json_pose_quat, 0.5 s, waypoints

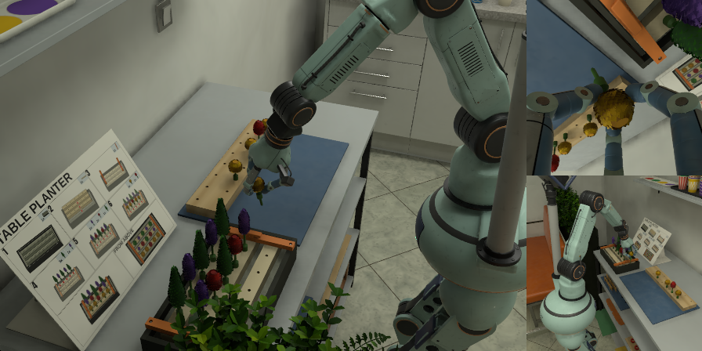R 467 212 174, 34 -3 -94, 91 27 32, 28, tips 0 -22 146, 19 10 146, -20 11 145. Base. Camera 80 1215 981, 28 -76 -59, -94 -34 0
{"arm": {"position": [0.467, 0.212, 0.174], "rotation": [0.149, 0.598, 0.782, 0.092], "gripper": 0.028, "thumb": [0.000, -0.022, 0.146], "index": [0.019, 0.010, 0.146], "middle": [-0.020, 0.011, 0.145]}, "base": [0.000, 0.000, 0.000]}

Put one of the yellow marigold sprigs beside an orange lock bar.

{"arm": {"position": [0.400, 0.305, 0.169], "rotation": [0.147, 0.627, 0.760, 0.089], "gripper": 0.013, "thumb": [0.000, -0.015, 0.144], "index": [0.009, 0.005, 0.141], "middle": [-0.011, 0.007, 0.142]}, "base": [-0.001, 0.000, 0.000]}
